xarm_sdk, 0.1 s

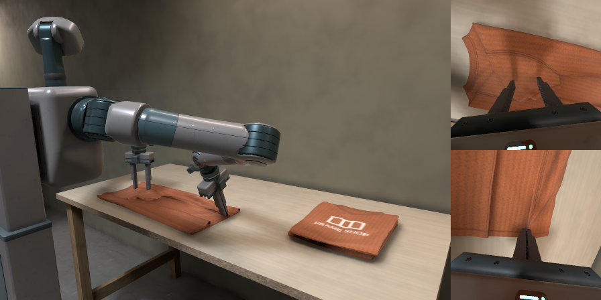R 491 -307 27, 37 0 -93, 93 0 37, 2. L 464 168 52, 0 1 -100, 35 -94 -1, 60. Base. Camera -419 -1070 503, 76 62 -19, 63 -78 -3
right.set_servo_cartesian([491.1, -307.0, 26.8, 158.1, -0.3, 89.9])
right.set_gripper_position(15)
left.set_servo_cartesian([464.1, 168.4, 51.6, -179.7, -0.1, 20.5])
left.set_gripper_position(399)
base.move(0.0, 0.0, 0.0)

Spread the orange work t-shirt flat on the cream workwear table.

right.set_servo_cartesian([491.1, -306.9, 26.9, 158.0, -0.2, 89.9])
right.set_gripper_position(12)
left.set_servo_cartesian([465.2, 168.0, 55.0, -179.6, 0.0, 20.0])
base.move(0.1, 0.0, 0.0)
